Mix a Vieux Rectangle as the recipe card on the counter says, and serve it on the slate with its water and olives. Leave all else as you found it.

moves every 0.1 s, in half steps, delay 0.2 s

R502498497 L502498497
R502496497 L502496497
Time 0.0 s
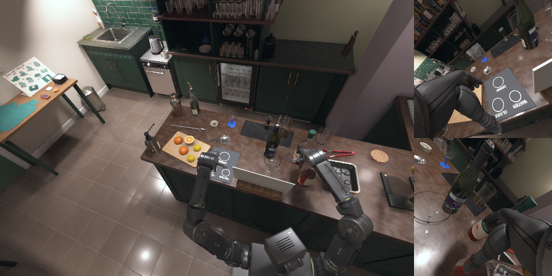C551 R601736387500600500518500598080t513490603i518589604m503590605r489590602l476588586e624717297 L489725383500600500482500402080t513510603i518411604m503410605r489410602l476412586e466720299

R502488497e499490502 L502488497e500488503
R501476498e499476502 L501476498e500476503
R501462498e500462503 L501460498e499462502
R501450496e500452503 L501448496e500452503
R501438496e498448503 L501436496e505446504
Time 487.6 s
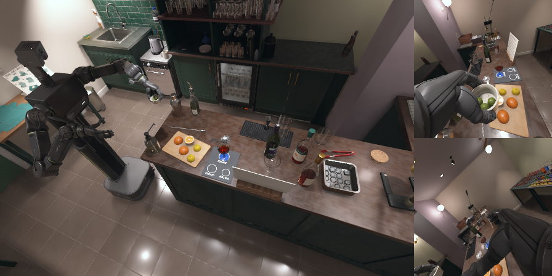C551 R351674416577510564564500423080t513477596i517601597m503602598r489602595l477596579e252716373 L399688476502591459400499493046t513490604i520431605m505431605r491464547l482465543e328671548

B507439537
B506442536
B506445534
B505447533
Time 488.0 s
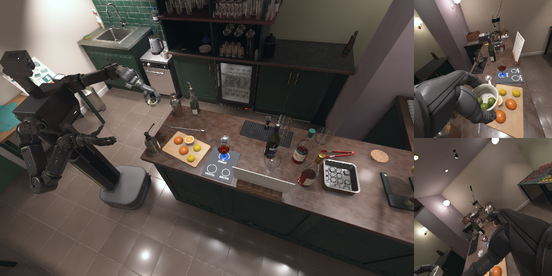C551 R357674404569510572572500431080t513477596i517601597m503602598r489602595l477596579e262716351 L397688470507591460402499481046t513490604i520431605m505431605r491464547l482465543e319671534

B505450531
B504454529
B504458526
B504461524
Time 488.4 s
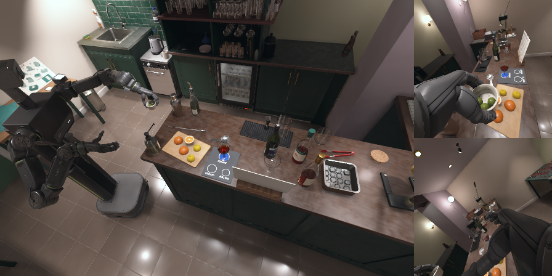C551 R362674395562510578579500438080t513477596i517601597m503602598r489602595l477596579e273716334 L396688465511591461404499472046t513490604i520431605m505431605r491464547l482465543e312671521

B504464522
B503469520
B502473517
B502478514
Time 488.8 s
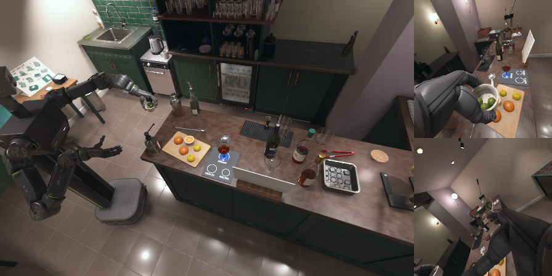C551 R366674389556510582583500444080t513477596i517601597m503602598r489602595l477596579e282716322 L396688461514591462406499465046t513490604i520431605m505431605r491464547l482465543e307671512

B501482511
B501487508
B500491505
hold
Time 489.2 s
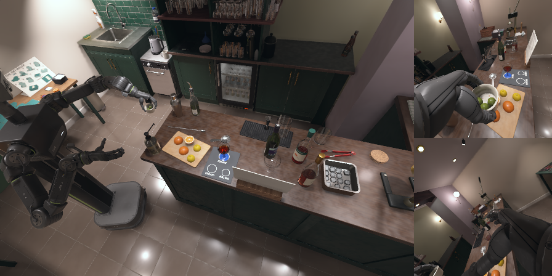C551 R369674386553510584585500447080t513477596i517601597m503602598r489602595l477596579e286716316 L395688458515591462408499462046t513490604i520431605m505431605r491464547l482465543e305671507

B501498502
B502495504
B504490507
B505485509
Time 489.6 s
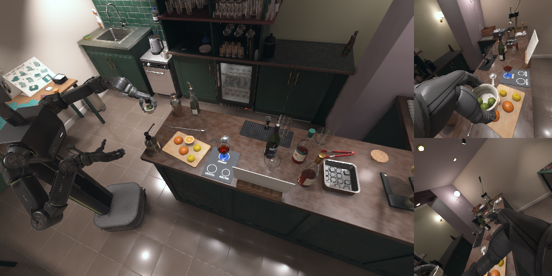C551 R369674386552510585585500448080t513477596i517601597m503602598r489602595l477596579e288716315 L395688458516591462408499461046t513490604i520431605m505431605r491464547l482465543e305671505

B507481512
B509476516
Lt502487499 B511472519
B512468521
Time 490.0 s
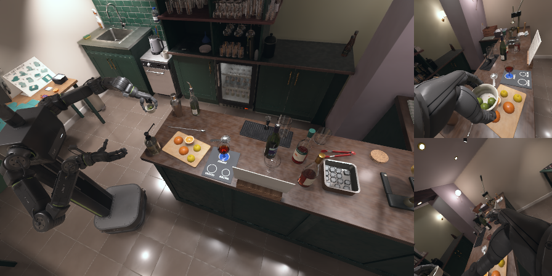C551 R374674384549510586587500450080t513477596i517601597m503602598r489602595l477596579e295716310 L397688457517591463409499458046t513490604i520431605m505431605r491464547l482465543e306671501

B514465524
B515461527
B517457529
B518453531
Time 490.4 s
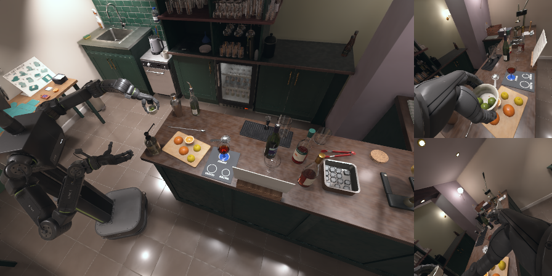C551 R382674380543510590590500456080t513477596i517601597m503602598r489602595l477596579e309716301 L401688455519591464412499452046t514490604i520431605m505431605r491464547l482465543e307671492

B520450533
B521447535
B522445537
B523443539
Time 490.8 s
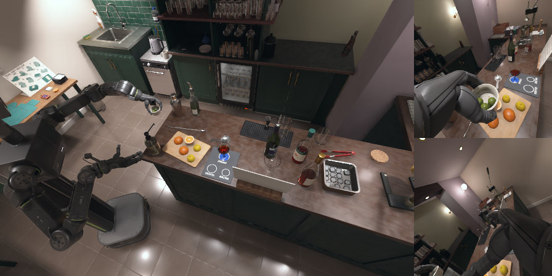C551 R395674376535510593594500465080t513477596i517601597m503602598r489602595l477596579e331716290 L406688452522591466417499444046t514490604i520431605m505431605r491464547l482465543e310671480

Lt500487499 B524440540
B525438542
B525437543
B526436544
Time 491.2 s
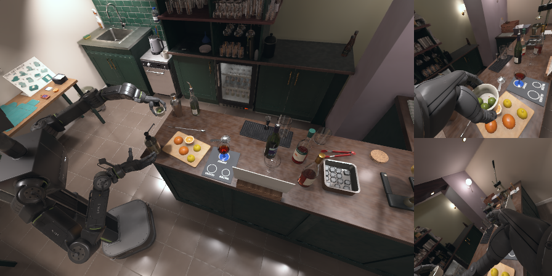C551 R412674373524510597597500476080t513477596i517601597m503602598r489602595l477596579e358716279 L414688450526591469424499435046t514490605i520431605m505431605r491464547l482465543e315671465

B527434544
B527433545
B527433545
B527433545
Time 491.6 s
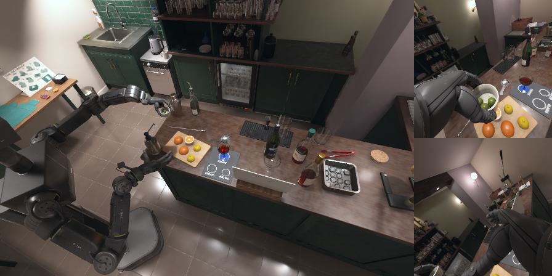C551 R430674371511510599599500489080t513477596i517601597m503602598r489602595l477596579e390716272 L422688448530591472433499425046t513490605i520431605m505431605r491464547l482465543e322671450

B527433545
B527434545
B527435544
B526436543
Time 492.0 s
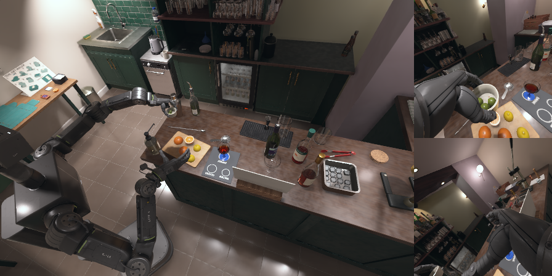C551 R450674372497510599600500503080t513477596i517601597m503602598r489602595l477596579e423716268 L431688447534591477444499417046t513490605i520431605m505431605r491464547l482465543e331671436

B525437543
B525439542
B524441540
B523443538
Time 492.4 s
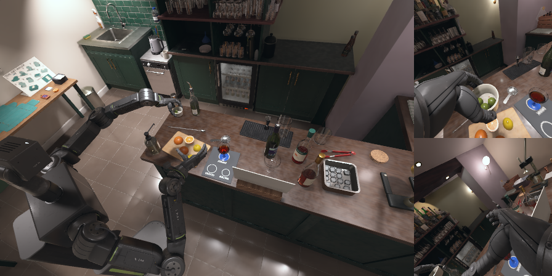C551 R468674376484510598599500516080t513477596i517601597m503602598r489602595l477596579e454716269 L440688448536591481455499411046t513490605i520431605m505431605r491464547l482465543e342671424

B521445537
B520448535
B519451533
B518455530
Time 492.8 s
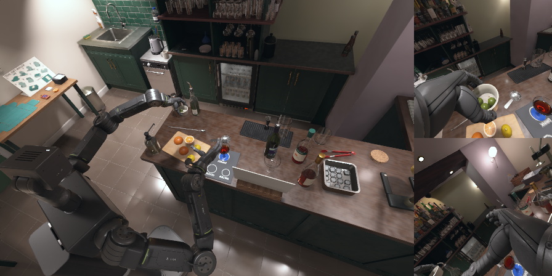C551 R483674381473510596596500527080t513477596i517601597m503602598r489602595l477596579e481716273 L447688449538591486466499406046t513490605i520431605m505431605r491464547l482465543e352671415

B517458528
B515461526
B513465524
B512470521
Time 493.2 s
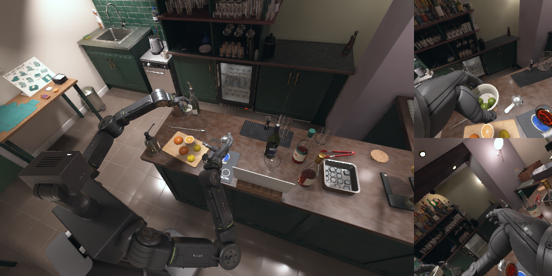C551 R495674386465510593594500535080t513477596i517601597m503602598r489602595l477596579e501716278 L453688451539591489474499403046t513490605i520431605m505431605r491464547l482465543e361671409

Lt499487499m500505500 B510474517
B508478514
B506482512
B505486510
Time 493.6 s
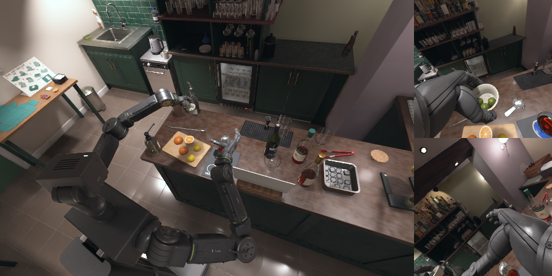C551 R502674390460510591591500541080t513477596i517601597m503602598r489602595l477596579e514716282 L457688452540591491480499402046t513490605i520431605m505431606r491464547l482465543e367671405

B504491506
Lt502487499m500506499 B502496503
hold
hold
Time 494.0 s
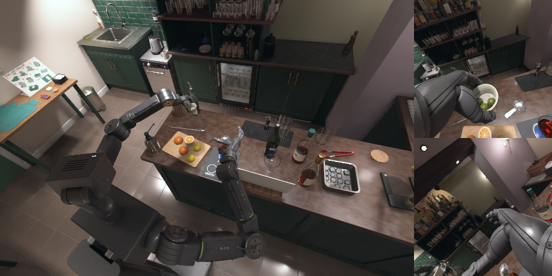C551 R505674392457510590590500543080t513477596i517601597m503602598r489602595l477596579e519716284 L458688453540591492482499402046t512490605i520431605m505431606r491464547l482465543e369671404

hold
hold
hold
hold
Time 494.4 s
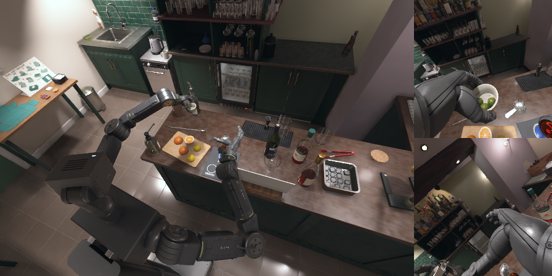C551 R504674392457510590590500543080t513477596i517601597m503602598r489602595l477596579e519716284 L457688453540591492482499402046t513490605i520431605m505431606r491464547l482465543e369671404

hold
hold
hold
L499510492500502500500
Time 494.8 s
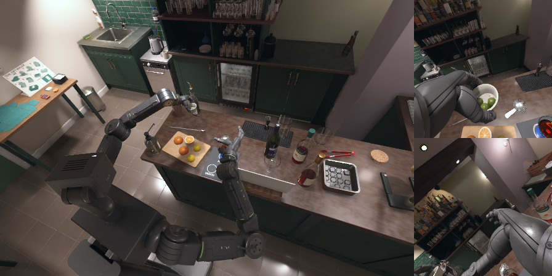C551 R505674392457510590590500543080t513477596i517601597m503602598r489602595l477596579e519716284 L458688453540591492482499402046t513490605i520431605m505431606r491464547l482465543e369671404

L503526485500506500500
L511554471500510500500
L517580460500514500500
L523604448500516500500t502487498
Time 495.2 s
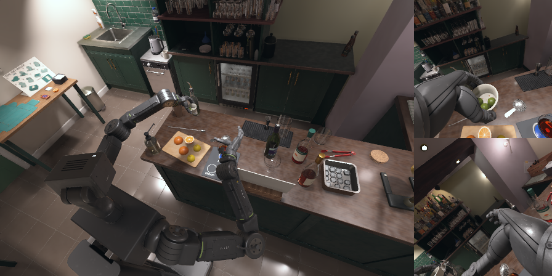C551 R505674392457510590590500543080t513477596i517601597m503602598r489602595l477596579e519716284 L458691452540591492481499402046t513490605i520431605m505431606r491464547l482465543e368674404

L527620438500514500500
L531628434498512499500e500562497
L532630429498510499500e506562495
L533630427498508499500e513560492
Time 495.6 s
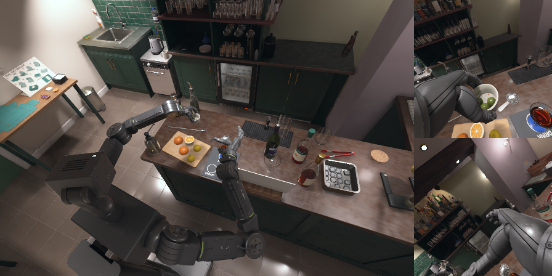C551 R505674392457510590590500543080t513477596i517601597m503602598r489602595l477596579e519716284 L463708444539591489473500404046t513490605i520431605m505431606r491464547l482465543e367684404

L532630425500506500500
L534628423
L533626420
L533622417
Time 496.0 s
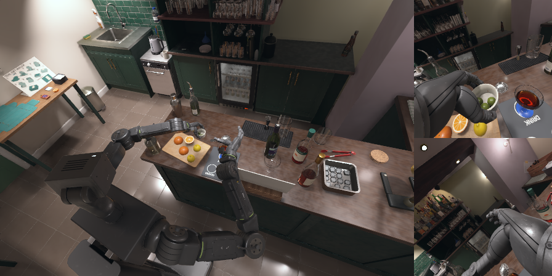C551 R505674392457510590590500543080t513477596i517601597m503602598r489602595l477596579e519716284 L468730432538591487469499405046t513490604i520431605m505431606r491464547l482465543e369694403

L532620415e537568473
L533616410e541566468
L533612410e541564463
L525602424e537560463
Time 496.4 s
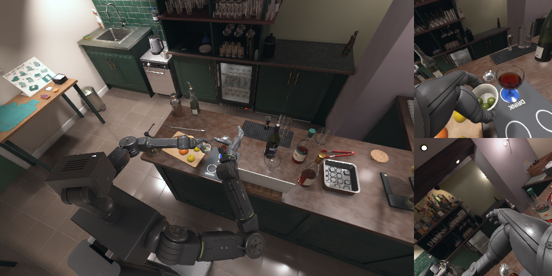C551 R505674392457510590590500543080t513477596i517601597m503602598r489602595l477596579e519716284 L474751418538591487468499405046t514490604i520431605m505431606r491464547l482465543e374706398

L517592443e529552467
L506572467e519538474
L501554486
L498530496
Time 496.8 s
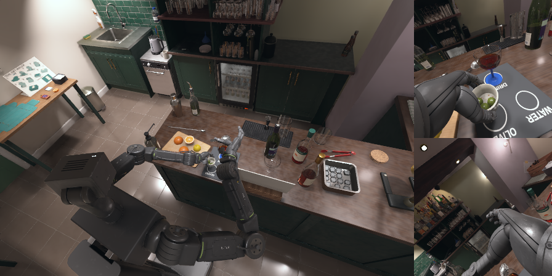C551 R505674392457510590590500543080t513477596i517601597m503602598r489602595l477596579e519716284 L479769406538591487468499405046t514490604i520431605m505431606r491464547l482465543e380715392

hold
hold
hold
hold
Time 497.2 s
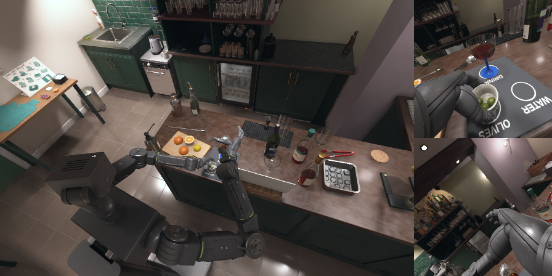C551 R505674392457510590590500543080t513477596i517601597m503602598r489602595l477596579e519716284 L479774405538591486468499405046t514490604i520431605m505431606r491464547l482465543e380717391

L496498499
hold
L493498500
hold
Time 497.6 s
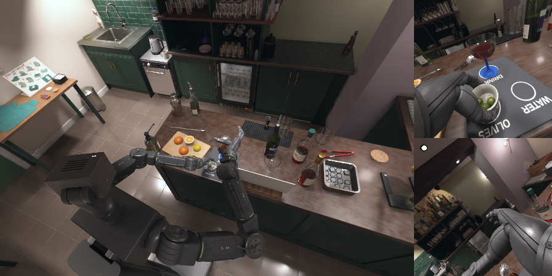C551 R505674392457510590590500543080t513477596i517601597m503602598r489602595l477596579e519716284 L479774405538591487468499405046t514490604i520431605m505431606r491464547l482465543e380717391

hold
hold
hold
L496500499
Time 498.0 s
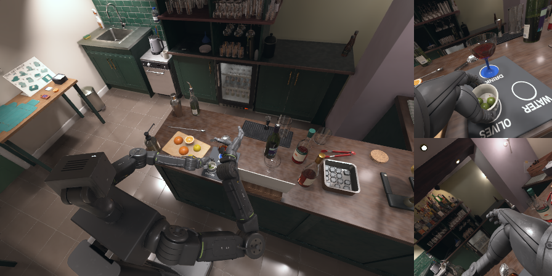C551 R505674392457510590590500543080t513477596i517601597m503602598r489602595l477596579e519716284 L479774405538591487468499405046t514490604i520431605m505431606r491464547l482465543e380717391

L496502499
L496506499
L496508499
L496510499
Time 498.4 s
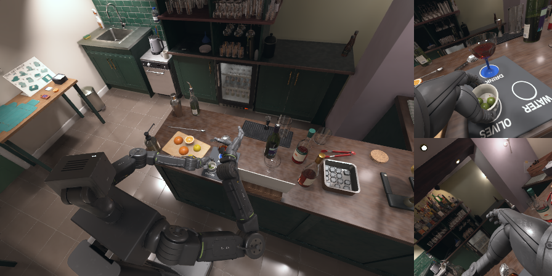C551 R505674392457510590590500543080t513477596i517601597m503602598r489602595l477596579e519716284 L478775405538591487468499405046t514490604i520431605m505431606r491464547l482465543e380717391

L494512501
L496512499501502498500
L497512500t500488499
L497512500
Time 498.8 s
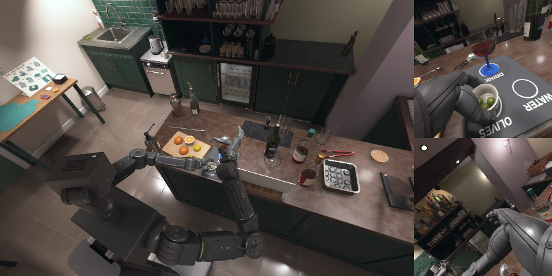C551 R505674392457510590590500543080t513477596i517601597m503602598r489602595l477596579e519716284 L478777406538591486468499405046t514490604i520431605m505431606r491464547l482465543e380718390

L497510500500500500500
L497498498
hold
hold
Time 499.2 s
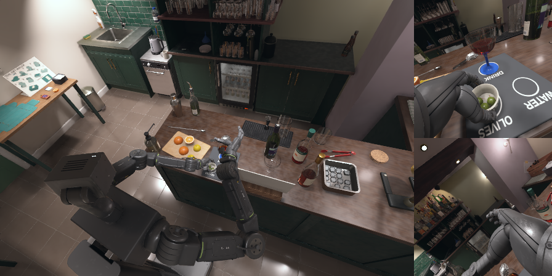C551 R505674392457510590590500543080t513477596i517601597m503602598r489602595l477596579e519716284 L478778406539591487467500405046t514490605i520431605m505431606r491464547l482465543e380719390

hold
hold
hold
hold
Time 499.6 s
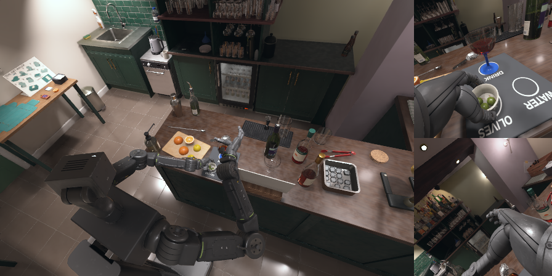C551 R505674392457510590590500543080t513477596i517601597m503602598r489602595l477596579e519716284 L478778406538591486468500405046t513490605i520431605m505431606r491464547l482465543e380719390

Rt500501501i501499501
Rt500504503i501496504m500497502r500488504l499500500
Rt500507505i502492506m501493504r501456501l501478510
Rt502510506i502489506m502490506r502439481l504448502
